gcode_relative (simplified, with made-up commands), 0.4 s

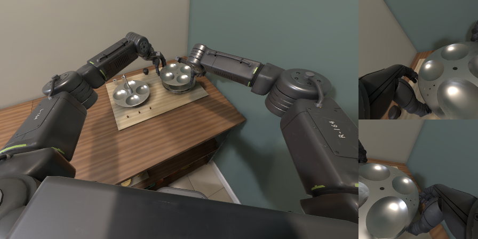R 662 8 74, 6 16 -98, 94 -33 0, 56, tips 10 6 104, 17 75 105, 3 74 105, -10 76 102, -23 77 91. L 709 184 73, -3 -16 -99, -99 17 0, 60, tips 11 -3 104, 19 -76 105, 5 -76 105, -8 -34 55, -18 -33 50. Base. Camera 126 10 502, 54 7 -84, 13 -99 0

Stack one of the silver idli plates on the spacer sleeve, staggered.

T1 G91 G1 X-17.8 Y49.0 Z37.0 A-0.3 B0.1 C8.2 S56.4
T1 M100 (thumb) 0.1 -2.0 -0.5
T1 M100 (index) 0.0 1.3 -0.1
T1 M100 (middle) 0.0 1.2 0.0
T2 G91 G1 X-42.9 Y53.3 Z36.9 A0.1 B0.0 C8.3 S59.6
T2 M100 (thumb) 0.9 0.1 -0.1
T2 M100 (index) 0.9 0.5 -0.5
